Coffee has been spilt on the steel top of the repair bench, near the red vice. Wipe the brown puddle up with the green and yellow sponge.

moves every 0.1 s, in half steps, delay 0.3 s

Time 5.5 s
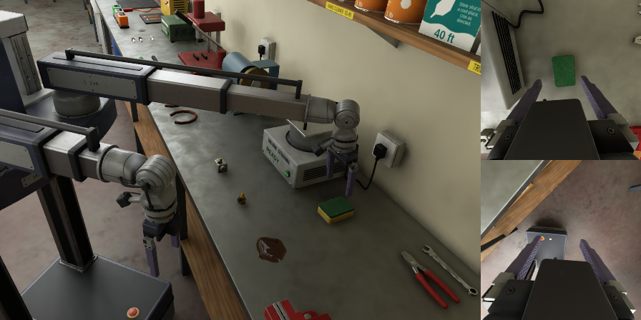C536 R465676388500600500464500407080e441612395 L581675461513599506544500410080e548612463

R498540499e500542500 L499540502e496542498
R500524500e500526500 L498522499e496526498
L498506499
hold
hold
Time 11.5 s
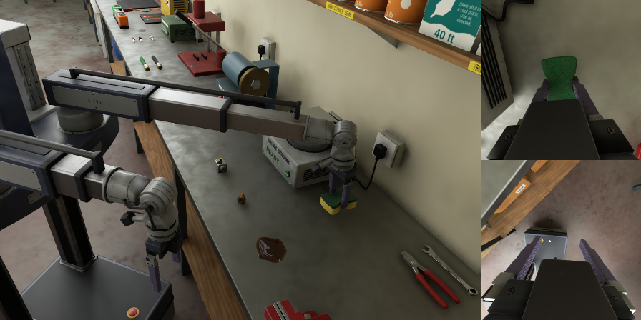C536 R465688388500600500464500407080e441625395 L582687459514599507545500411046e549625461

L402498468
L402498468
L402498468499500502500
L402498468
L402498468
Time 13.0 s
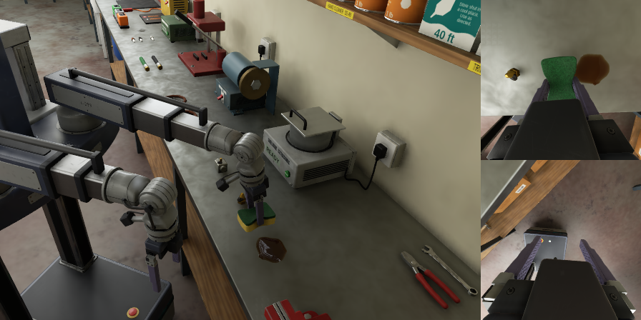C536 R465688388500600500464500407080e441626395 L519687438514599507545500411046e488626446

hold
hold
hold
hold
hold
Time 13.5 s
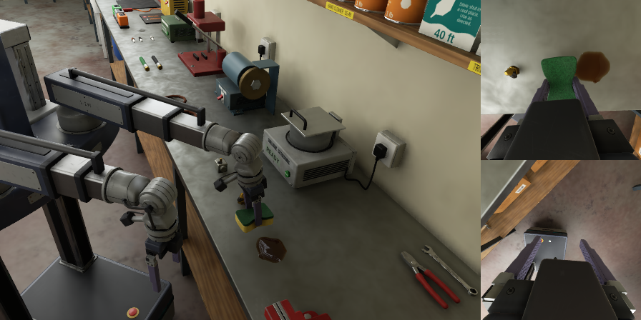C536 R465688388500600500464500407080e441626395 L518688438514599507545500411046e487626446

R500502500 L500502500
R500516500e500518500 L500516500e499518502
R500534500e500534500 L500532500e499534502
R500546500e500544500 L499544502e499544502
R500546500e500548500 L499546502e499548502
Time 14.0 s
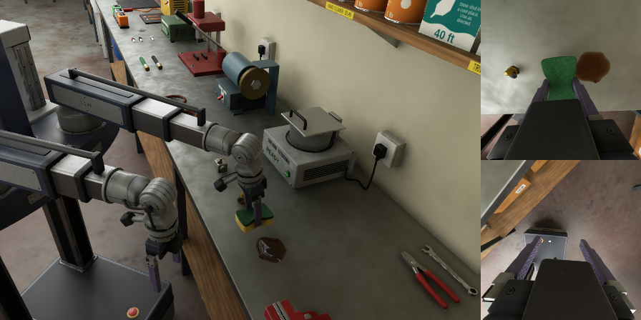C536 R465689388500600500464500407080e441626395 L518688438513599507545500411046e487626446

R499538502e500540500 L500538500e497540501
R499520502e500522500 L500520500e498522499
hold
R500498500
hold
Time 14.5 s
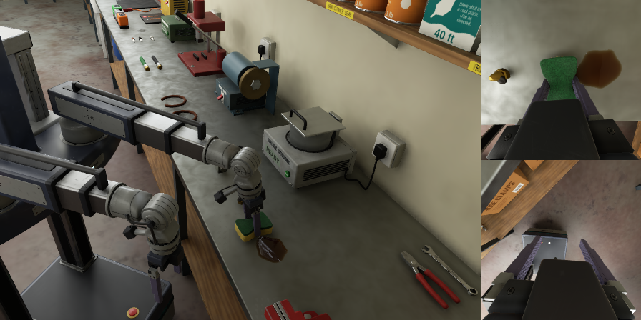C536 R465699388500600500464500407080e441636395 L518698438514599507545500411046e487636446

hold
L506500487
L512500475
L521500459
L525500452
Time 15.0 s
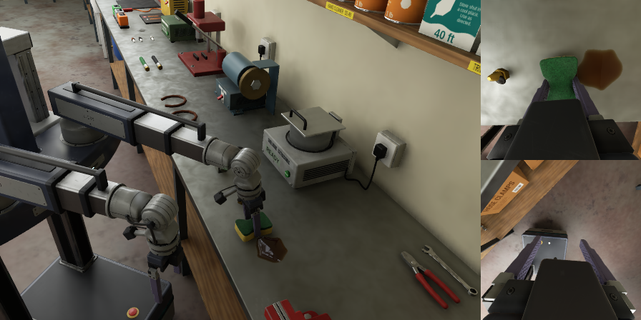C536 R465699388500600500464500407080e441637395 L518699438514599507545500411046e487637446

L527500446
L527500446
L527500446
L527500446
L528500445
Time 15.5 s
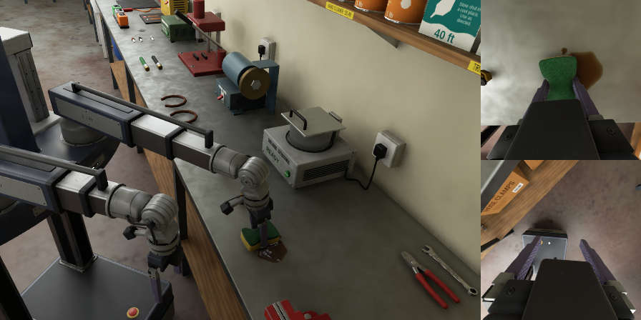C536 R465699388500600500464500407080e441637395 L523699428513599507545501411046e493637437

L530500445
L532500451
L536500460
L539500487
L536500517
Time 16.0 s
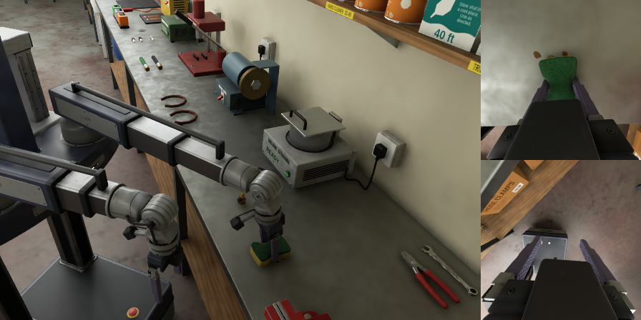C536 R465699388500600500464500407080e441637395 L530699415513599508545501411046e500637425

L517500539
L497500549
L481498555
L474498556
L472498555
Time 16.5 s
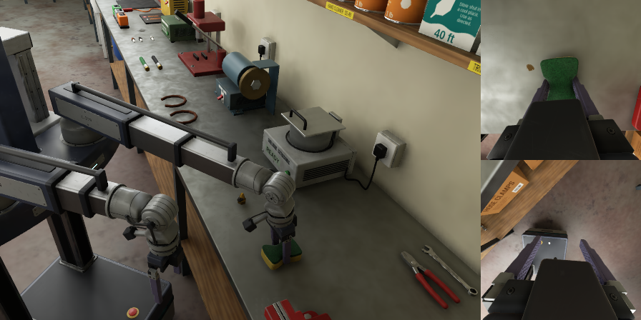C536 R465699388500600500464500407080e441637395 L536699416513599507545500411046e507637424

L473498554
L475498548
L479500541
L486500529
L492500518
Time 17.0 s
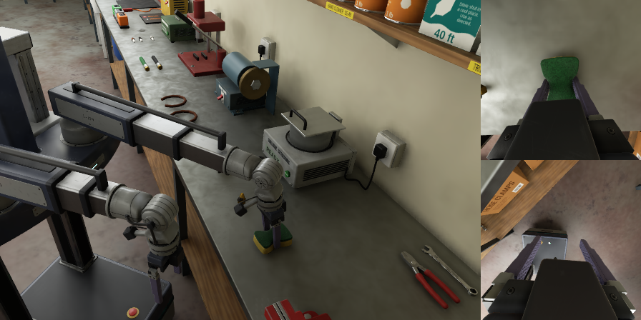C536 R465699388500600500464500407080e441637395 L530699429514599506545500411046e501637436

L495500511
hold
hold
hold
R500494500 L499494502
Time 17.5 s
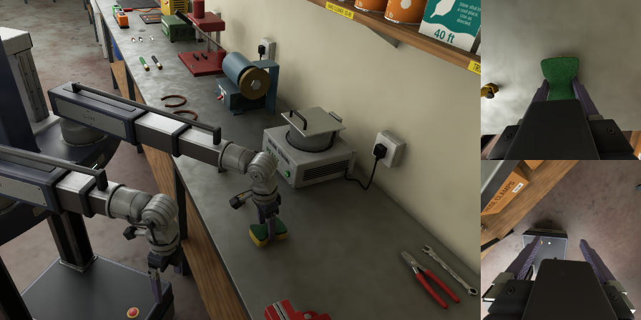C536 R465699388500600500464500407080e441637395 L528699434514599506545500411046e497637442

R500482500e500484500 L499482502e498484499
R500464500e500468500 L499464502e498468499
R500450500e500456500 L497450501e497456501
R499448502e500452500 L497448501e498452499
R499458502e500460500 L498458499e498460499
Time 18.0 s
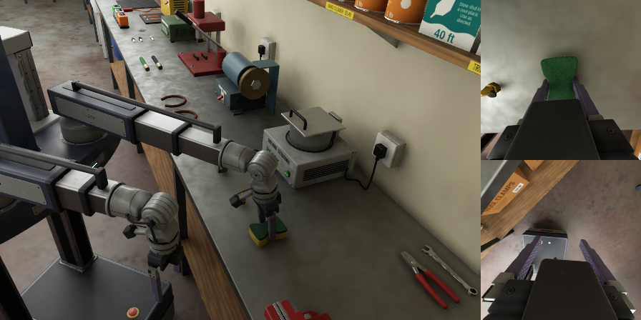C536 R465697388500600500464500407080e441635395 L528697435514599507545500411046e497635442

R500476500e500478500 L500476500e500478500
hold
hold
hold
hold
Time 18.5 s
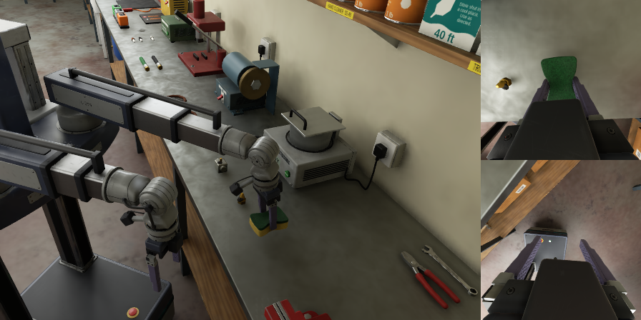C536 R465688388500600500464500407080e441625395 L528687435513599507545500411046e497625442

L522498510
L547498522
L574498535
L589498541
L596498545
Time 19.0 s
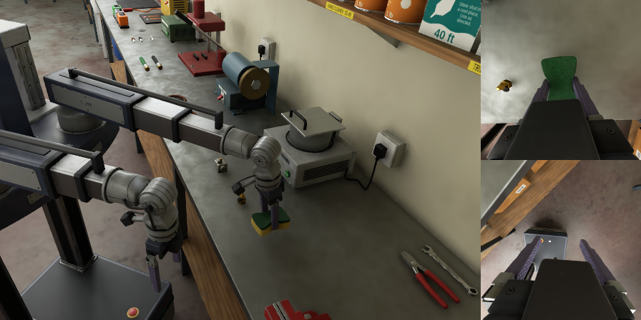C536 R465688388500600500464500407080e441625395 L531687436513599507545500410046e498625442

L596498545
L596498545
L596498545
L594498544
L592498543
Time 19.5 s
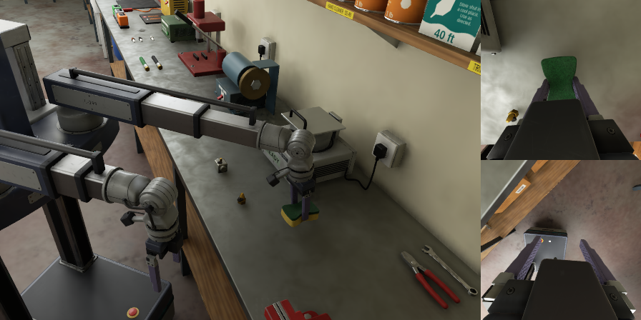C536 R465688388500600500464500407080e441625395 L554688446513599507545500411046e520625450

L583498539
L569498532
L546496524
R497498501 L527496513
L511496505
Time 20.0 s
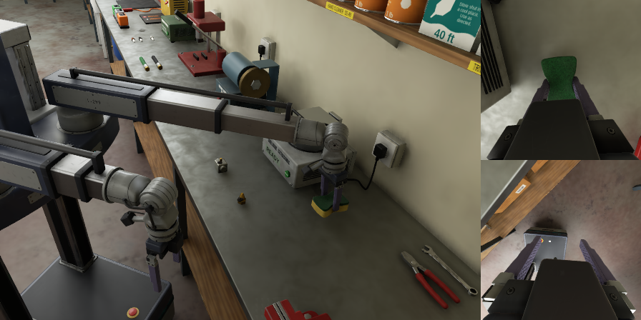C536 R465688388500600500464500407080e441625395 L577688457513599507545500411046e543625458

hold
L499498502
hold
hold
R498504499 L498502499
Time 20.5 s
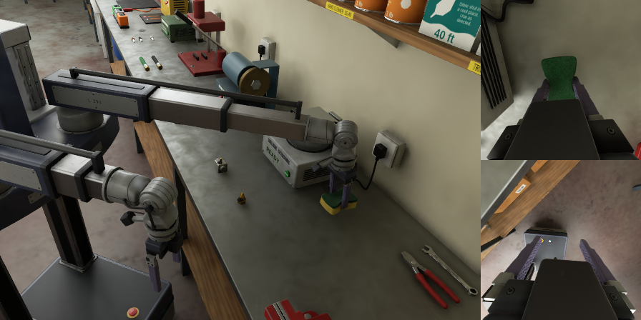C536 R465688388500600500464500407080e441625395 L583688459513599507545500411046e550625461

R498516499e500518500 L498516499e498518499
R500534500e500534500 L498532499e497534501
R500544500e500544500 L500542500e499544502
R500544500e500544500 L500542500e499544502
R497530501e500532500 L499528502e497532501
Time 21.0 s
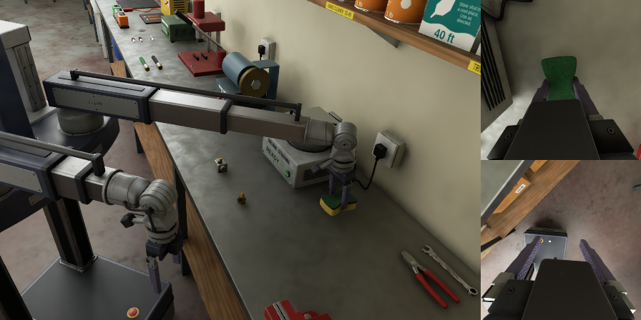C536 R465690388500600500464500407080e441627395 L583690459513599507545500411046e550627461

L497510501
hold
hold
R500498500
hold
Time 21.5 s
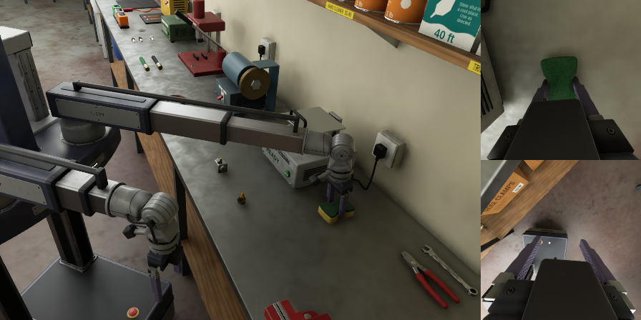C536 R465698388500600500464500407080e441636395 L583698459514599507545500411046e550636461

L500498500500500500534
hold
hold
hold
hold
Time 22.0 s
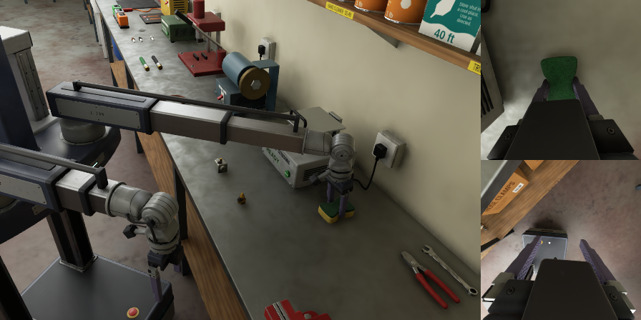C536 R465698388500600500464500407080e441635395 L583697459513599507545500411046e550635461

hold
hold
hold
hold
hold
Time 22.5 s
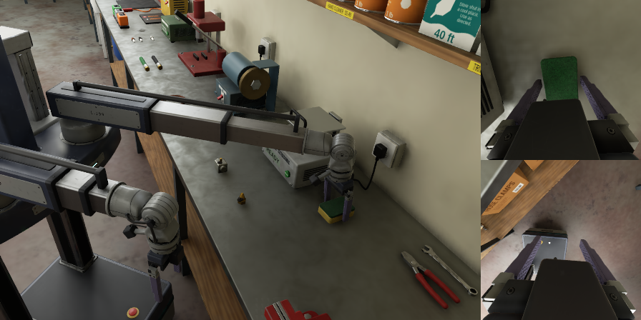C536 R465698388500600500464500407080e441635395 L583698459513599507545500411080e550635461

R500496500 L498496499
R500488500e500490500 L498488499e497490501
R498474499e500476500 L497472501e497476501
R498458499e500462500 L497456501e497462501
R498444499e500454500 L499442502e496454500
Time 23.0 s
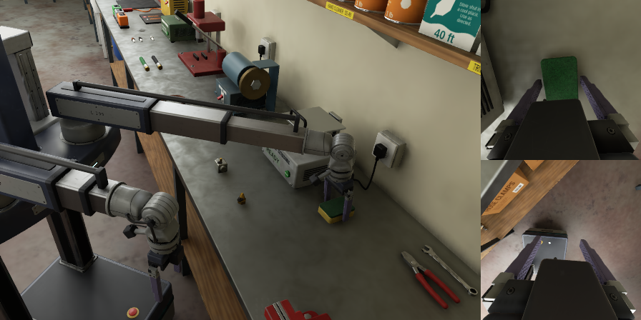C536 R465698388500600500464500407080e441635395 L583697459513599507545500411080e550635461

R499438502e500452500 L500436500e496452498
R499436502e500454500 L498436499e495454497
R499438502e500454500 L498438499e496454498
R498438499e500454500 L500438500e497454501
R498440499e500454500 L500440500e499454502
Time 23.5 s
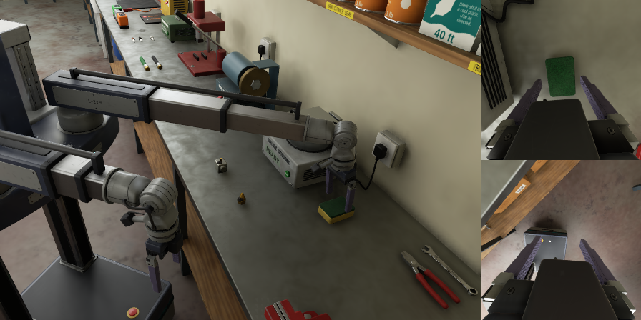C536 R465687388500600500464500407080e441626395 L583687459514599507545500411080e549626461

R498440499e500454500 L499440502e497454501
R498444499e500454500 L497444501e499454502
R500456500e500458500 L498456499e501458503
L498474499
hold
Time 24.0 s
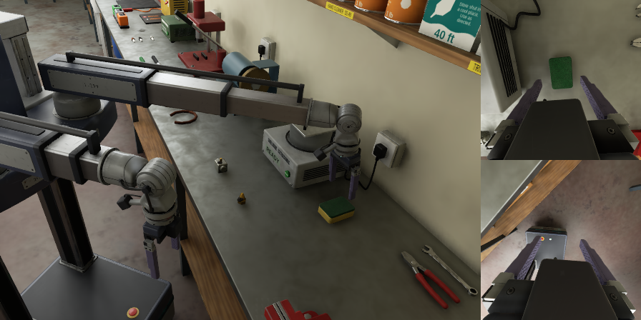C536 R465675388500600500464500407080e441613395 L583674459514599507545500411080e549613461

R497500501
hold
hold
hold
L500498500
